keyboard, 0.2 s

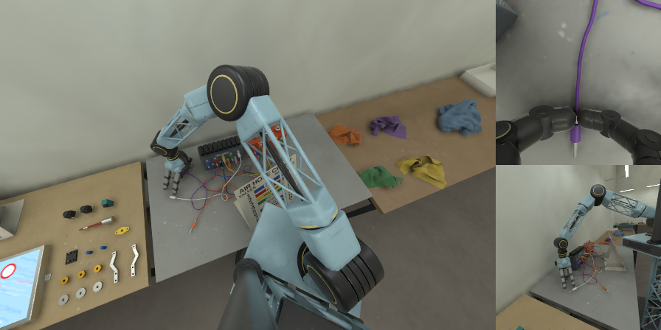R -360 858 400, -1 100 -3, -43 -3 -90, 0, tips 0 -15 158, 30 124 158, 0 9 160, -30 124 158. Camera 866, 0 89 46, 100 0 0

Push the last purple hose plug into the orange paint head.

> d6 r16 s6 q1 x1 thumb 0 1 0 index 0 -4 4 ring 0 -3 3
